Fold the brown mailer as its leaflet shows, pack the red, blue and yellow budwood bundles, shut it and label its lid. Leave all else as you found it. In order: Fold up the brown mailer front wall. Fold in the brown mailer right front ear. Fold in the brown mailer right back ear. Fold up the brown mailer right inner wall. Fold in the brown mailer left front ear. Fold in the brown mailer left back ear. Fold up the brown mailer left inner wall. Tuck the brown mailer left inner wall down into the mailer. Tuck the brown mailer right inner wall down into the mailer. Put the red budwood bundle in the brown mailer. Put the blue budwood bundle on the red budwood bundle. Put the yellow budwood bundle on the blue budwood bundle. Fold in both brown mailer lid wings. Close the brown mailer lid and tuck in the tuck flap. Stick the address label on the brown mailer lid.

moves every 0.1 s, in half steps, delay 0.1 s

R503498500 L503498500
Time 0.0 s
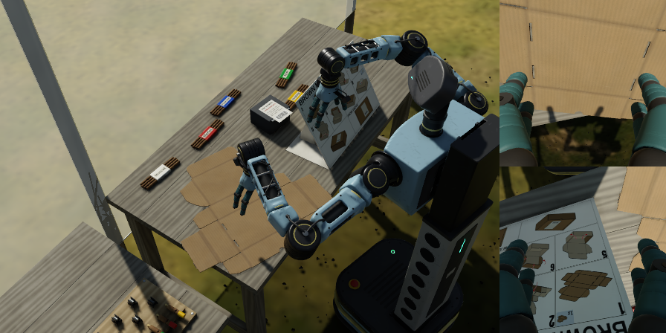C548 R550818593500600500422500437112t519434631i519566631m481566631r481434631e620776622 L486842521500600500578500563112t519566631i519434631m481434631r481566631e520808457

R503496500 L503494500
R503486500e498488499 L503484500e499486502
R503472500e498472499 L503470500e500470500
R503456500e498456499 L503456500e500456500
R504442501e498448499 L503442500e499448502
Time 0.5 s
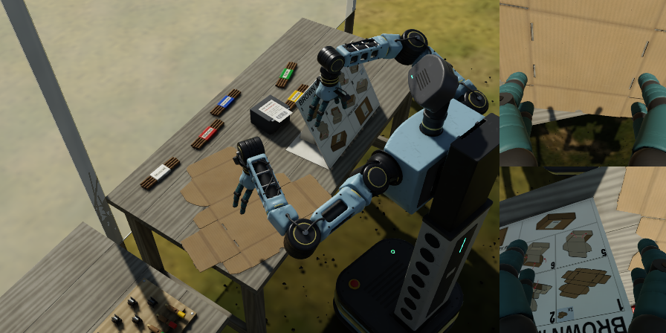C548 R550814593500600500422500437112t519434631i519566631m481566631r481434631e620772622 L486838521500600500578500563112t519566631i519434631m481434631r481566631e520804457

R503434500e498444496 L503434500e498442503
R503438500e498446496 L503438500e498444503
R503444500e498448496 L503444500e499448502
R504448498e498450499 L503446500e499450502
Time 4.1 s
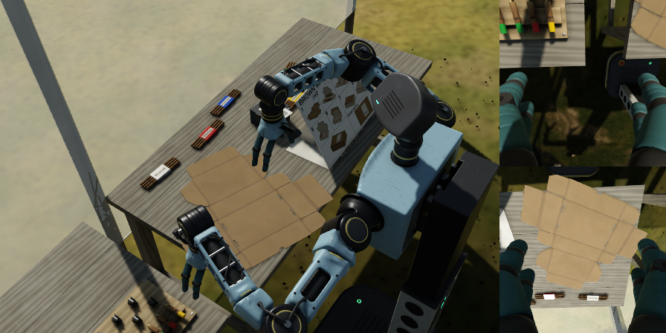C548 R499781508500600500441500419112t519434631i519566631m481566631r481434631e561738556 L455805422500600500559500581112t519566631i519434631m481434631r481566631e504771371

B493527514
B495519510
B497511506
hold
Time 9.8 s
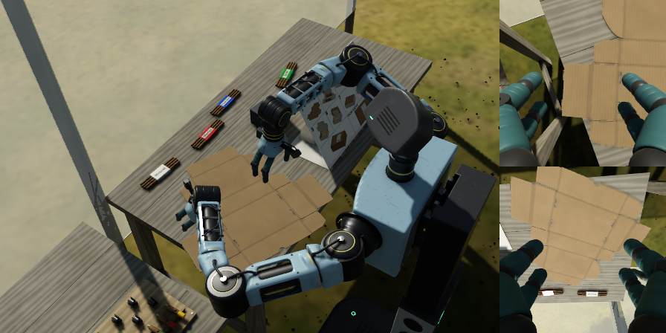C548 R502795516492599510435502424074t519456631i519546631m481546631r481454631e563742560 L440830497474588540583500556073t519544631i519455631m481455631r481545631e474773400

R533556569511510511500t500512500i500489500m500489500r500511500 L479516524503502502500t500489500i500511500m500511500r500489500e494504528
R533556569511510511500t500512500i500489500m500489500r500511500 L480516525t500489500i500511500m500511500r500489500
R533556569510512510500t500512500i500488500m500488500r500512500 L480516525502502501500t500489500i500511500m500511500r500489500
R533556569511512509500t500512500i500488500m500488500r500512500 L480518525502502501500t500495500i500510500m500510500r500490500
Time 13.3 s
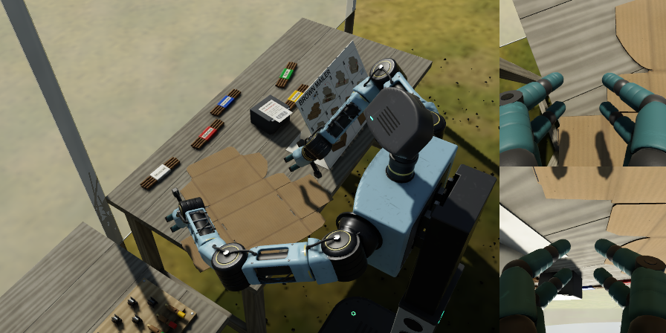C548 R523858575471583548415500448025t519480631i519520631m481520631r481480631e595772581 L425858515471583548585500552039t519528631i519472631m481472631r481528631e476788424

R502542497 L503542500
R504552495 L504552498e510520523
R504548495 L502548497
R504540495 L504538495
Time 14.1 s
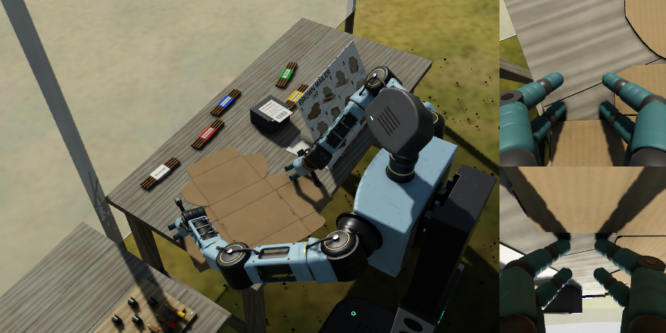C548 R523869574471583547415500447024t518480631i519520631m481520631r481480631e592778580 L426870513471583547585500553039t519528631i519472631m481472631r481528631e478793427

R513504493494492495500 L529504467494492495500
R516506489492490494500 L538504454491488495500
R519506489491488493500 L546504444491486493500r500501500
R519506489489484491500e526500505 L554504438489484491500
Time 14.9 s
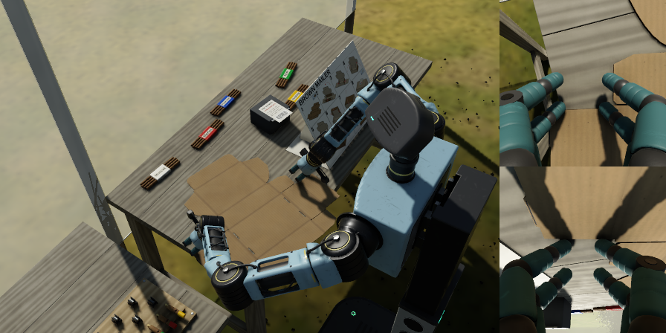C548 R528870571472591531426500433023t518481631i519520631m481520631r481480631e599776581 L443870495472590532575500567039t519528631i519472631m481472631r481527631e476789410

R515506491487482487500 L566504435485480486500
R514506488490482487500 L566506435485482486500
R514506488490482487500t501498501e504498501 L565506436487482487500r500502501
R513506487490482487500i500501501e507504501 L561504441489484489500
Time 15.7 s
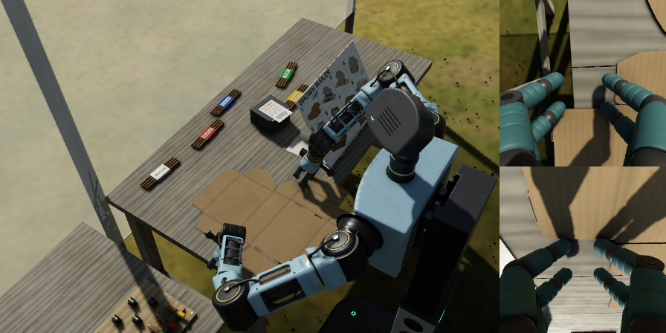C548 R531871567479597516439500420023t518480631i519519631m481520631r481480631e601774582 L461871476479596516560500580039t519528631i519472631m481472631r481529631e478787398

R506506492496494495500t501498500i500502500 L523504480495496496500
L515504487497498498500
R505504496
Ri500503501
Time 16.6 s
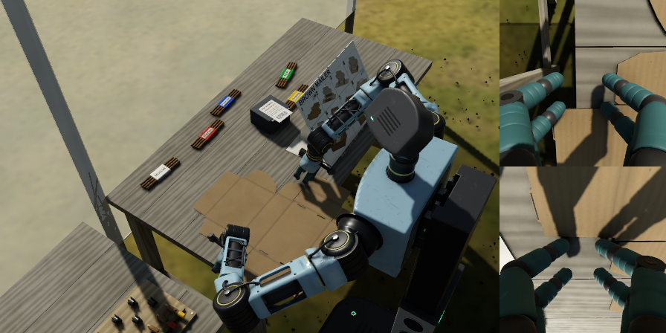C548 R530867567481597514441500419027t519478632i519521632m481520631r481480631e601773582 L463867475481597515559500581039t519528631i519472631m481472631r481529632e478785396

R495448504 L495450504
hold
Rt500501500
hold
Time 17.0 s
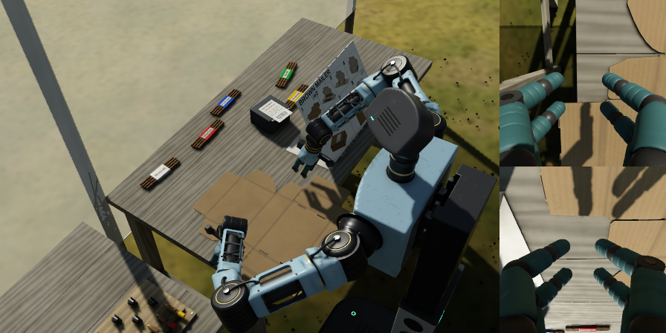C548 R529861568481597514441500419025t518479631i519521632m481520631r481480631e603770582 L462861475480597514559500581039t519528631i519472631m481472631r481529632e477783395

hold
L501498498
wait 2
L500500497
hold
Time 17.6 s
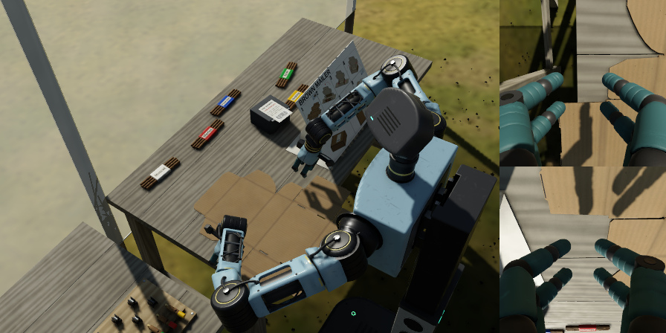C548 R529861568481597514441500419024t519480631i519520632m481520631r481480631e603770582 L462861475480597514559500581039t519528631i519472631m481472631r481529632e477782395

hold
L501498498
hold
hold
B495500500
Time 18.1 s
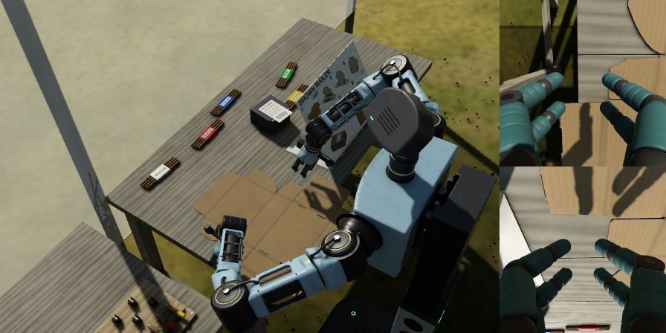C548 R529861568481597514441500419024t519480631i519520632m481520631r481480631e603770582 L461861475480597514559500581039t519528631i519472631m481472631r481529632e478782395

B483500499
B470500498
R511494493 B465499497
B470499498
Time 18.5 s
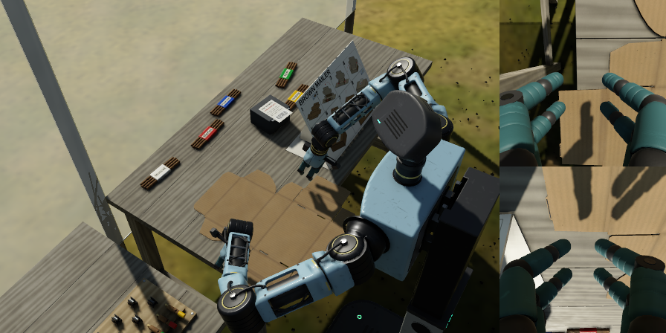C548 R539860562481597514441500420024t519480631i519520632m481520631r481480631e613770576 L471861470481597515560500580039t519528631i519472631m481472631r481529632e486782389

B485500499
hold
hold
hold
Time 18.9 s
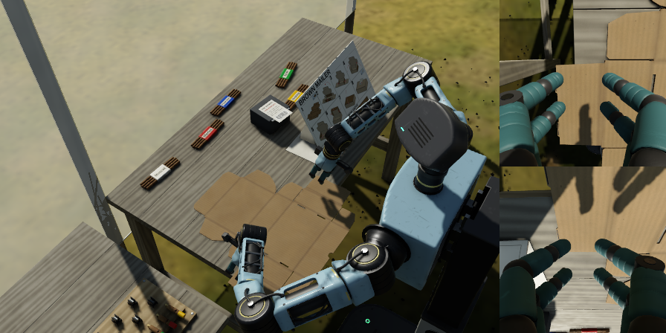C548 R541861561481597514440500420024t519480631i519520632m481520631r481480631e616770574 L473861468481597514560500580039t519528631i519472631m481472631r481529632e489783388

hold
hold
hold
hold
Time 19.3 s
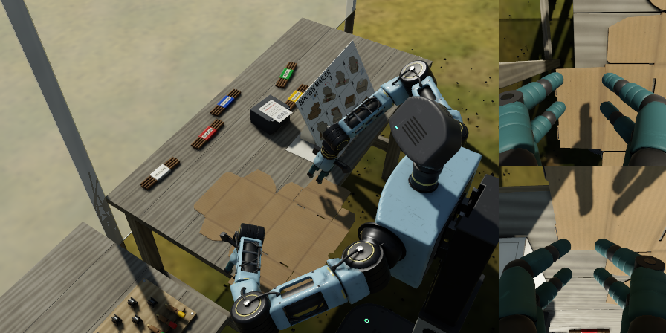C548 R542860560481597515440500420024t519480631i519520632m481520631r481480631e616770574 L474860468480597515560500580039t519528631i519472631m481472631r481529632e489782387

hold
hold
hold
hold
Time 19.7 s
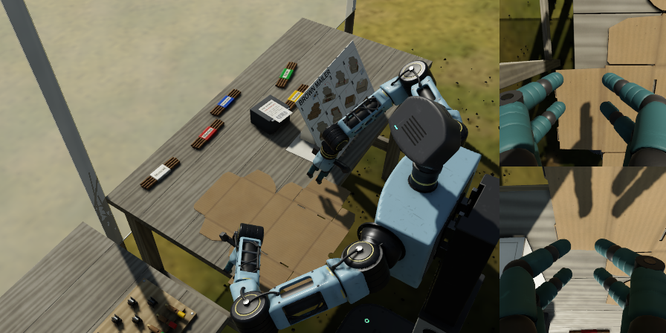C548 R542861560481597514440500420024t519480631i519520632m481520631r481480631e616770574 L473861468481597514560500580039t519528631i519472631m481472631r481529632e489782388

R506496492502484497500t500492500i500508500m500508500r500492500 L500500513498500499500t500510500i500490500m500490500r500510500
R511496486504470495500 L498502526496500495500t500522500i500478500m500478500r500522500
R514496483506458495500 L495502536495500494500t500528500i500471500m500471500r500529500
R515496481508454493500 L493500538495500494500t500522499
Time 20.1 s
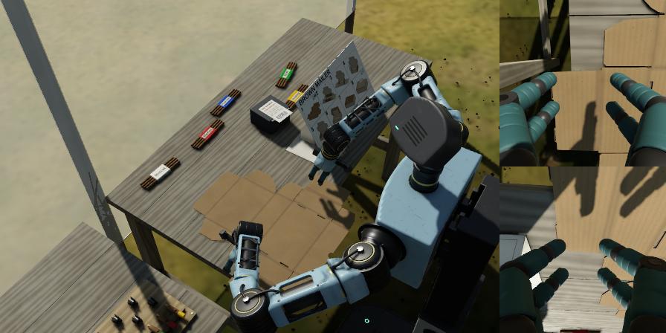C548 R543860558481597514456504410039t519473631i519528632m481528631r481473631e617770574 L473861472483598512560500580083t519551632i519451632m481451632r481549632e488783392

R516494479508454493500 L496500538496500495500r500513499
R514492478506454492500 L496500538496500495500
R514492478506454492500 L495502536496500495500t500501500
R514494478506454492500 L495502536495500494500
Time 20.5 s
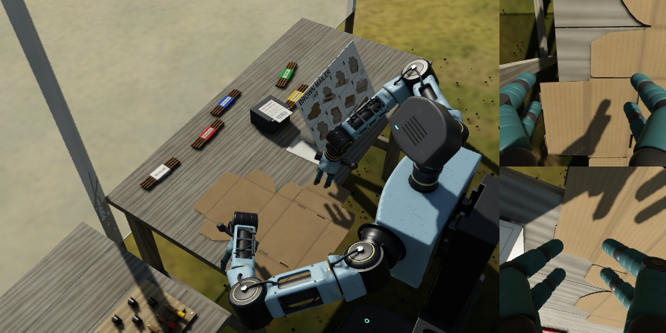C548 R546859554482598512483509402040t519472631i519528632m481528631r481472631e617768574 L472862479487599510560500580099t519558631i519442631m481442631r481558631e487785400

R516494479508454493500 L495500536495500494500
R515494481508454493500 L496500538495498494500
R515494481508454493500e507502501 L496500538496498495500
R514494478506454492500 L495502536496500495500
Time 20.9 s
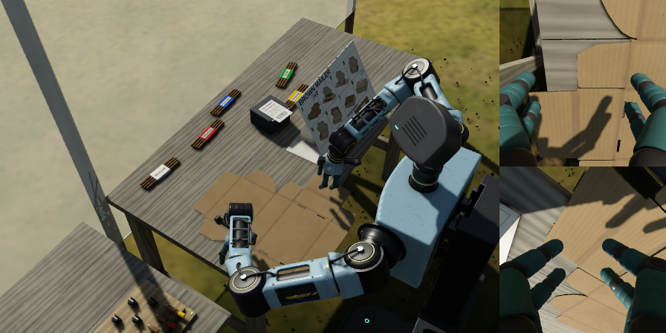C548 R548858552482598512507513401040t519472631i519528632m481528631r481472631e618768574 L471862485491599507559500581099t519558631i519442631m481442631r481558631e487786408

R514494478506456492500 L495502536496500495500
R514494478505456494500 L493500538495500494500
R514494478506454495500 L493500538495500494500
R513494480508454493500 L495500536496500495500
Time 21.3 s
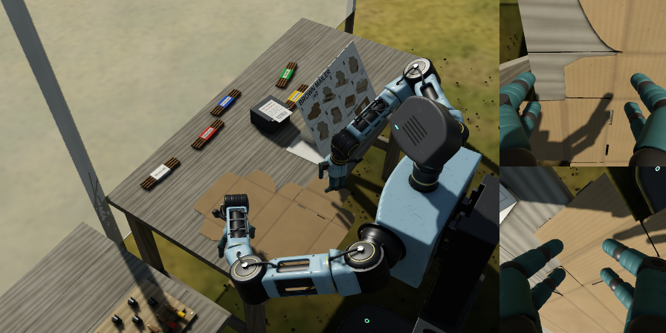C548 R550857548483598511534516407040t519472631i519528632m481528631r481472631e619768574 L470862492495600503559500581099t519558631i519442631m481442631r481558631e487787417

R514494478508454493500e500500500 L497502536496500495500
R514494478506454492500e503508500 L497504533496500495500
R516494479506454492500e504504501 L497506530496500495500
R516494477506456492500 L499508524
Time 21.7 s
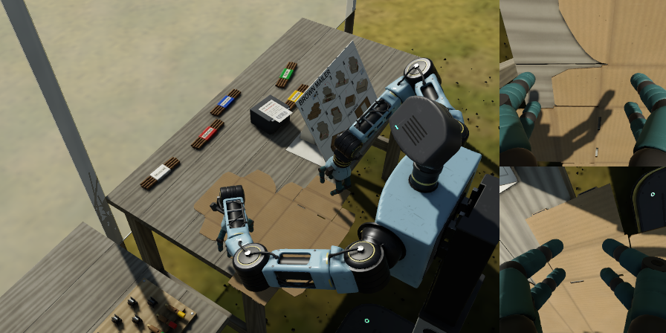C548 R552857545485598510559517421040t519472631i519528632m481528631r481472631e619768574 L469863498499600501559500580099t519558631i519442631m481442631r481558631e489788426

R515494464508456493500 L499512517
R515496445508458496500 L500514510500500500500
R512502413507468501500 L501514506
R507508387509482505500 L502512504
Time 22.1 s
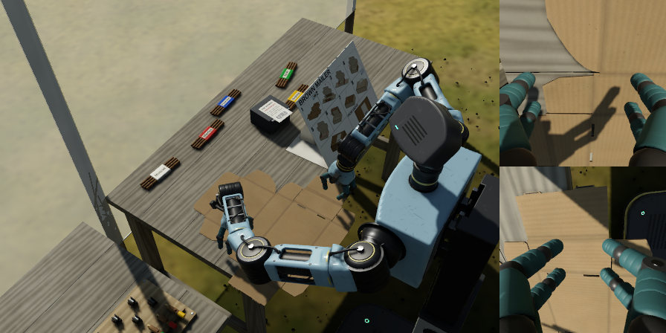C548 R555856536485598511577519439040t519472631i519528632m481528631r481472631e615768574 L469866501499600500559500581099t519558631i519442631m481442631r481558631e491789430

R506510368507492508500 L503512502500500500500
R504510361507498511500 L502512501
R505510360505500509500 L501512498
R504514364507500511500 L503512500
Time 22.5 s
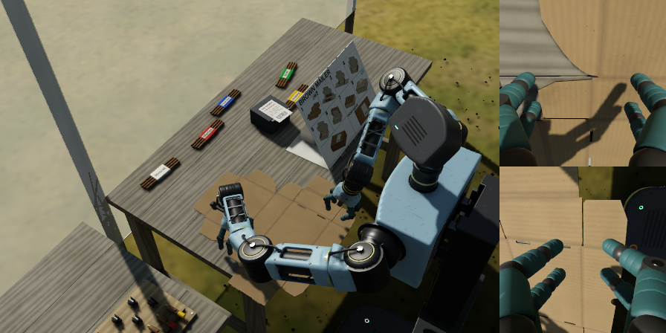C548 R555858513480597516578526443040t519472631i519528632m481528631r481472631e595776569 L469868501500600500559500581099t519558631i519442631m481442631r481558631e492790431

R501530382507500511500 L503512500
R495550405507500513500 L504512501
R491570443508500516500 L503510502
R486580476509500517500e470550451 L503510502
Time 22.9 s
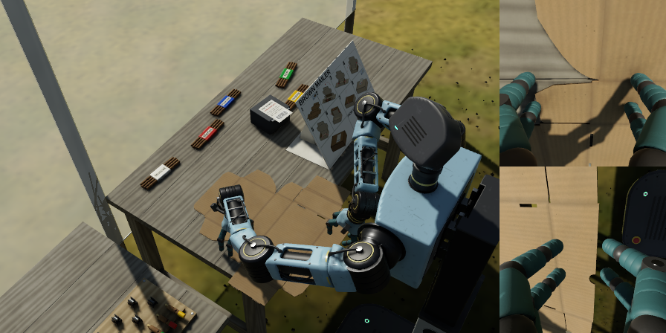C548 R553866496473594521576534444040t519472631i519528632m481528631r481472631e579789556 L470870501500600500559500581099t519558631i519442631m481442631r481558631e493792432

R476564504511498519500 L503510502
R466540521512498520500 L503512502
R459518529514500521500 L504512501
R459504529514500518500 L504512501
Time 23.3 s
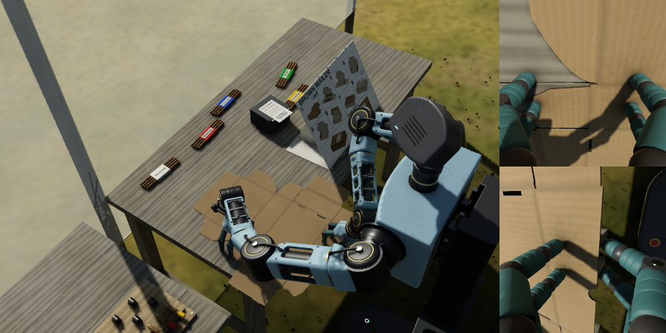C548 R547874499461588529571548448040t519472631i519528632m481529631r481472631e576793551 L470872502500600500559500581099t519558631i519442631m481442631r481558631e493792433

R471500521510500513500
Rm500499500
Lr500501500
Ri500498499
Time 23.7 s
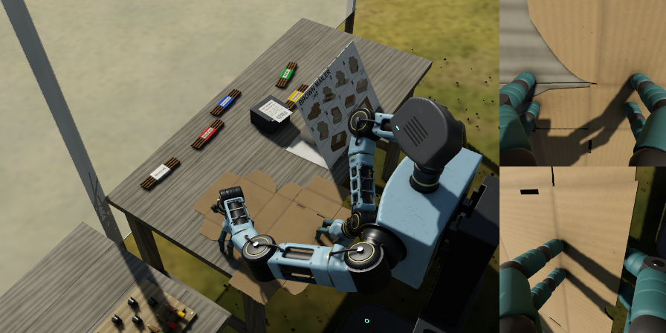C548 R544874501457585531568553450041t519472631i519529632m481529631r481472631e576793551 L470872502500600501559499581099t519558631i519442631m481441631r481557631e494793433

L503510500499500502500
Rm500498500
R499496502t500499499m500498499 Lm500501501
R499490502
R498484503497500498500 Lm500502501
R498478503495500494500 Lr500502500
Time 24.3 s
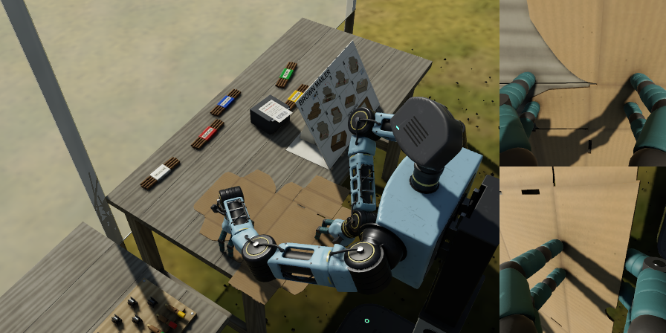C548 R544873501458585531569553450041t519471631i519528631m481528631r481472631e576792551 L470872502500600501559499581099t519558631i519442631m481441631r481557631e494793433

R495470504489500484500t500500501m500499500 Lt500501500
R492462507483500476500
R487450510479500471500
R482440514476500469500t500501500
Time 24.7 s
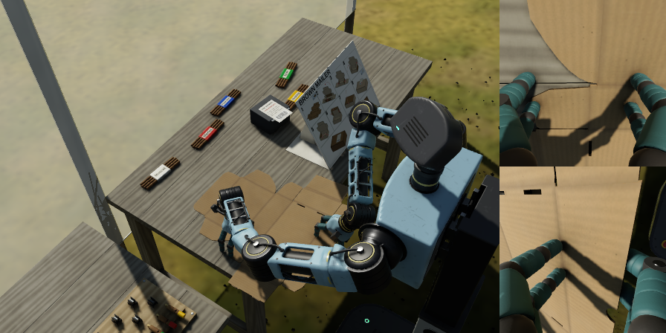C548 R543868502466591525573543446041t519471631i519528631m481528631r481472631e578785556 L470872502500600501559499581100t519558631i519442631m481442631r481558631e494793433

R476430517477500467500 Lm500502500
R468422521478500470500
R460418525479500471500
R454416530481500475500m500498501
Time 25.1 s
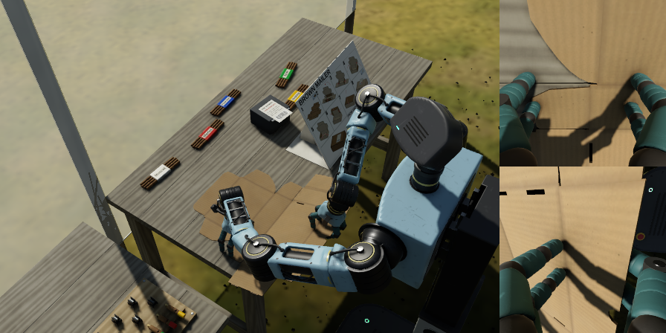C548 R540856504483598513579521442040t519472631i519528631m481528631r481472631e582775562 L470872502500600501559499581100t519558631i519442631m481442631r481558631e494793433

R449416533483500479500 Lm500502501
R445418538485500483500i500499501
R441422543488500486500
R436428546491500488500
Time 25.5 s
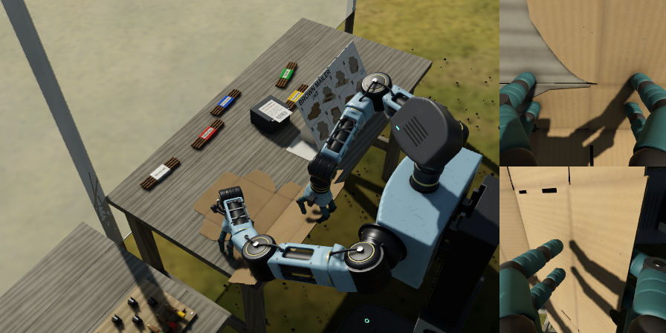C548 R531842510495600503581506441040t519472631i519528631m481528632r481472631e584769564 L470872502500600501559499581100t519558631i519442631m481442631r481558631e494793433

R432436548495500491500i500499500
R428442550496500495500 Lt500499500
R427450552e479476484
R425460553i500500499m500500499 Le502498507
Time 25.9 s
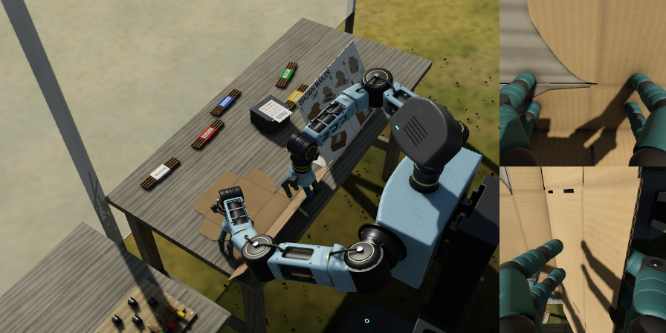C548 R518830520501600500581499441040t519472631i519528632m481527632r481472631e581765562 L470872502500600501559499581099t519558631i519442631m481442631r481558631e493793433

R428470553
R431480550
R446488539m500499499
R469494524
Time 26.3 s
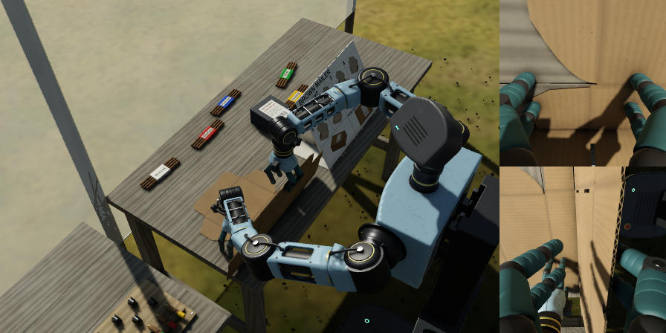C548 R506826528501600499581499441041t519472631i519529631m481529631r481472631e576763558 L470872502500600501559499581099t519558631i519442631m481442631r481558631e493792433

R486496512 Lt500501500
Lm500503501
Ri500499500
Rm500498500
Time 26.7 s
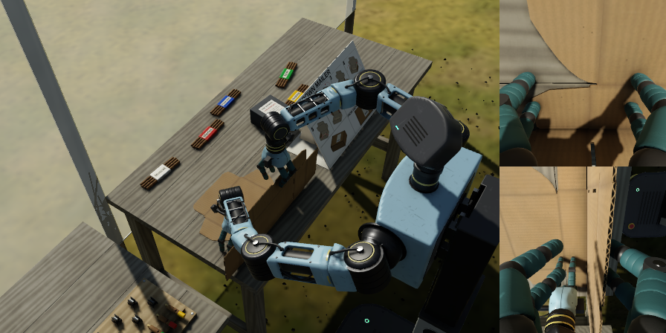C548 R504826530500600500581500441041t519472631i519529631m481529631r481472631e575763557 L470872502500600501559499581100t519558631i519442631m481442631r481558631e493792433

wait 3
Lt500499500
R500502503m500498500
hold
Rm500497500
hold
hold
R521504486
R542508472m500498499
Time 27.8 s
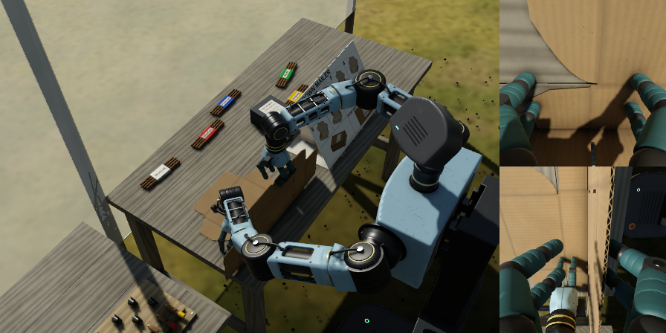C548 R505826530500600500581500441040t519472631i519528631m481527631r481472631e576763558 L470872502500600501559499581099t519558631i519442631m481442631r481558631e493792434

R560514458
R571522451 Lm500503502
R576532448m500499500
R577540446
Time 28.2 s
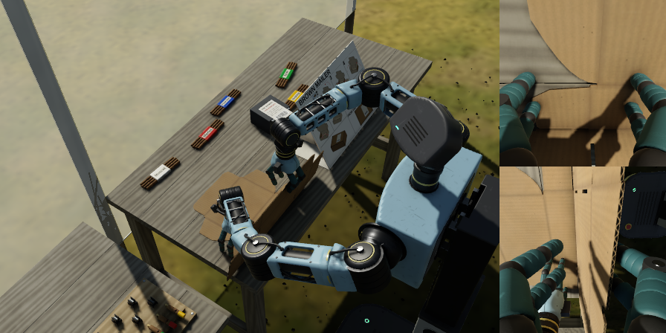C548 R514829523500600500581501441040t519472631i519528631m481527631r481472631e580764561 L470872502500600501559499581099t519558631i519442631m481442631r481558631e493792434

R575548447502500501500m500500501 Lm500503501
R573556448504500505500e513514510 L506506499
R565560452505500506500 L508482499
R558560459505500509500m500501500 L517456498
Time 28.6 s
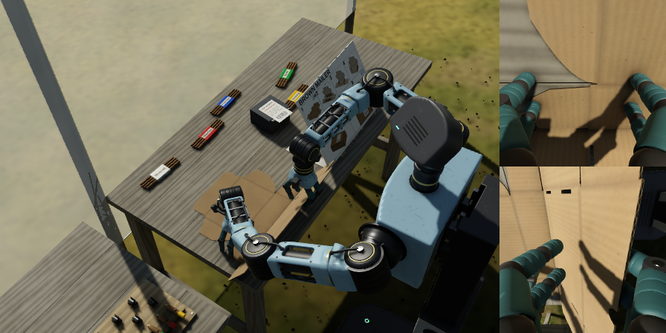C548 R527838514497600502581503441040t519472631i519528631m481527631r481472631e583767563 L470872502500600500559500581099t519558631i519442631m481442632r481558631e493792433

R551558464507500511500 L531430496m500503500
R549556467509500512500 L547422491m500499499r500499500
R543558470509500512500 L568430487m500498499e482470468
R538560474509500515500 L585448485e487478475
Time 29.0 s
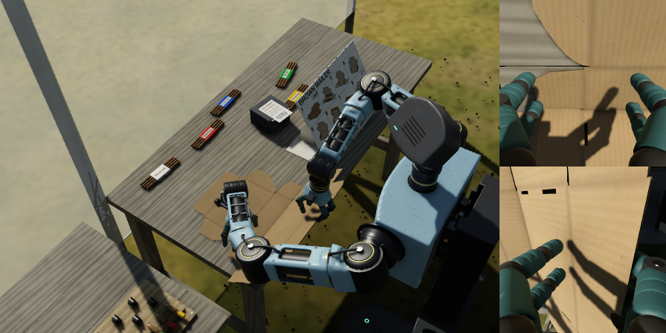C548 R535848508491599507580512441040t519472631i519528631m481528631r481472631e583771563 L475861502499600501559500581099t519558631i519442631m481444632r481559631e489787427

R534564476512500517500 L592476486e493490479
R531566476514500521500 L592502483
R528566481518500526500 L582528483
R526566482521500529500 L571546484
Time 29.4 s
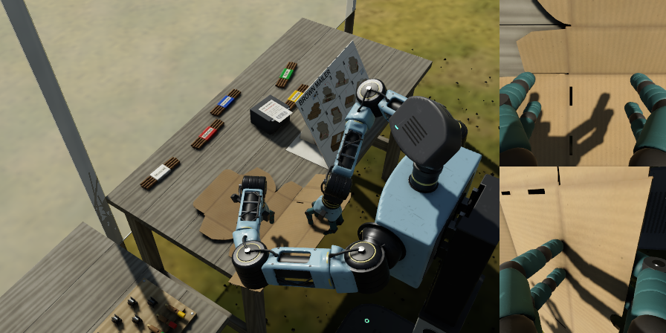C548 R540859504480597515578524443040t519472631i519528631m481528631r481472631e580778560 L490857499499600501559500581099t519558631i519442631m481443631r481558631e488787423

R522562484521500529500 L554552489
R517556488521500529500 L540552491
R512546491518500526500r500501500 L524548496
R511534493514498521500 L511544496
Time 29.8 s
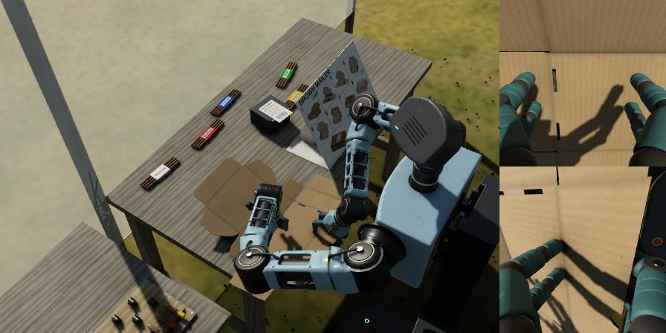C548 R543870502463588528571547448040t519472631i519528631m481528631r481471631e576788553 L500867497499600500559500581099t519558631i519442631m481443631r481558631e490792424

R506520495509498515500r500502499 L504540498
L501536498
Rr500501500 L501528498
hold
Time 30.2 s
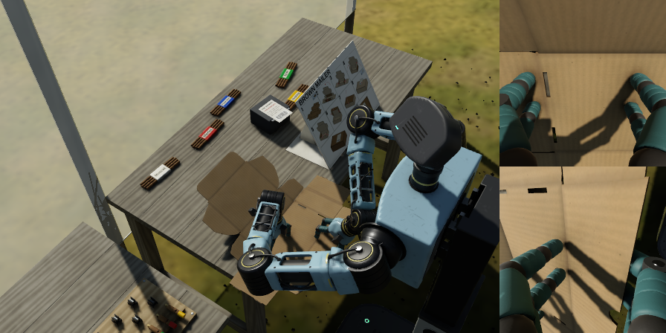C548 R544873501456584531568554450040t519472631i519528631m481529631r481473631e575791551 L500872497500600500559500581099t519558631i519442631m481442631r481558631e491794424

Lt500501500
hold
Rm500499499
hold
R502492504498500496500
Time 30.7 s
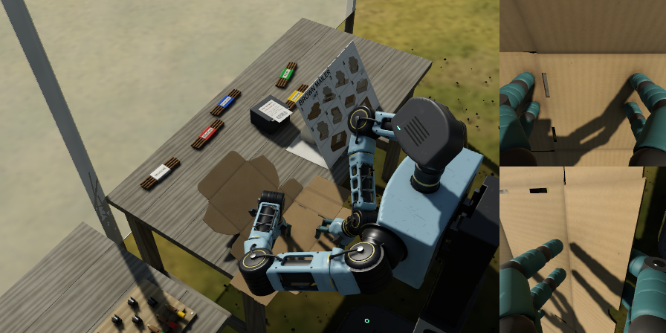C548 R544873501456584531568554450040t519472631i519528631m481529631r481472631e575791551 L500872497500600500559500581100t519558631i519442631m481441631r481558631e491794424

R509482507495500491500
R513468513491498485500m500498500
R511458516485498481500i500499500 Lm500501501r500501500
R502450520483500476500
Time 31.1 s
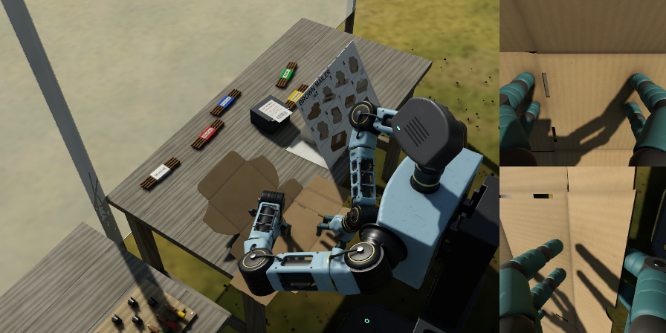C548 R546869503462588527572547448041t519472631i519529631m481529631r481472631e577786555 L500872497500600500559500581100t519558631i519442631m481441631r481558631e491794425

R493444525483500476500 Lt500501500
R479442530484500478500i500498500m500497500 Lr500501501
R466446534485498481500m500496500 Lt500502500m500502501
R455458538488500483500i500497500 Li500501501
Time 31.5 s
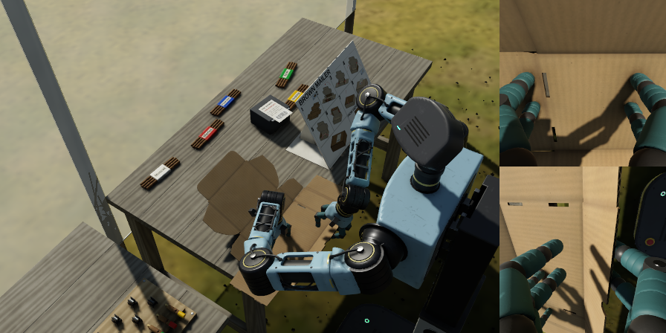C548 R543860508475595518577531445043t519472631i519531632m481531632r481472631e582777562 L500872497500600500559500581100t519558631i519442631m481442631r481558631e491794425

R446472539491500488500i500496499m500494499
R448490538i500494499 Lr500501500
R450506535m500492499
R457516530i500493499m500492498 Li500501500
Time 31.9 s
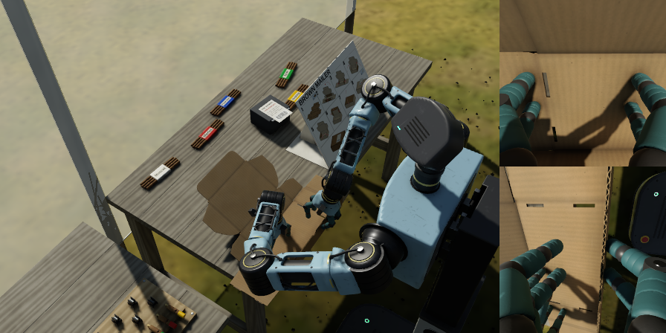C548 R536858513479597515578526444042t519472631i519530632m481531632r481472631e584773564 L500872497500600500558500581101t519559631i519442631m481442631r481558631e491794425

R465524526m500492498 Lt500499500
R472526519i500494499
R481524515m500494499
R487518510
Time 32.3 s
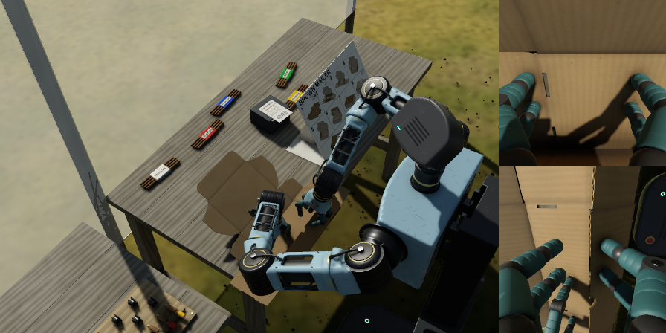C548 R531862517479597515579526444038t519472631i519526631m481527630r481472631e584774563 L500872497500600500558500581101t519559631i519442631m481442631r481558631e491794425

hold
R504500498i500498500
R516488489m500497500
R532480479i500499500 Lt500499500
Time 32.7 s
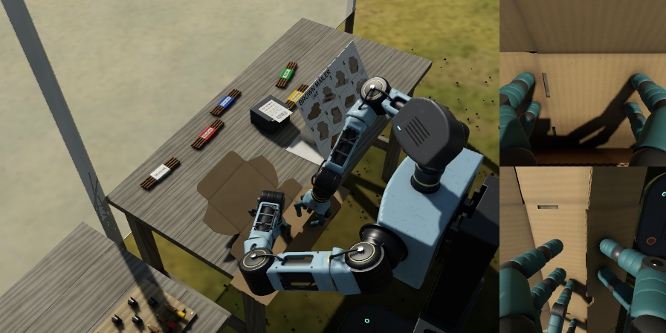C548 R531862517479597515578526444037t519472631i519525631m481525630r481472631e584775563 L500872497500600500558500581101t519559631i519442631m481442631r481558631e491794425

R545482469i500501500m500499500
R554496466
R560512468i500502500m500501501
R564522484498500499500i500502501m500502501 Lm500502501
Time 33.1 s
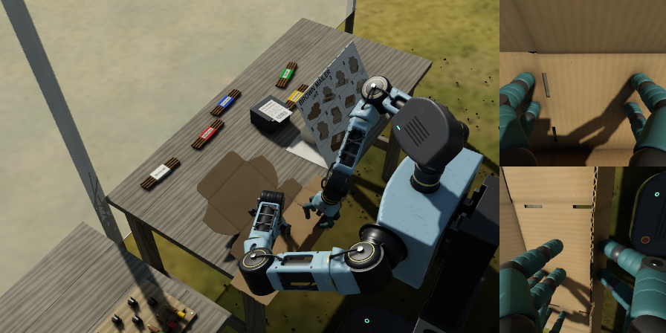C548 R540860511478596515578526444038t519472631i519526631m481525630r481472631e585775564 L500872497500600500558500581100t519558631i519442631m481442631r481558631e491794425

R565526510498500496500m500502501 Li500501501
R553520523i500502500m500502500
R531512522i500501500m500502500
Lt500499501
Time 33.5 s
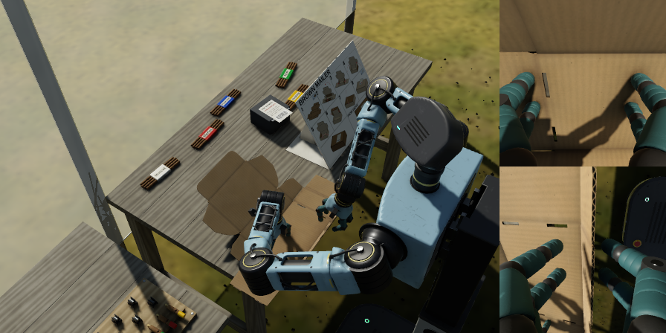C548 R550864514480597514579525443040t519472631i519528631m481527631r481472631e591777567 L500872497500600500558500581100t519558631i519441631m481441631r481558631e491794425

Lm500503501r500501500
hold
hold
Li500502500
hold
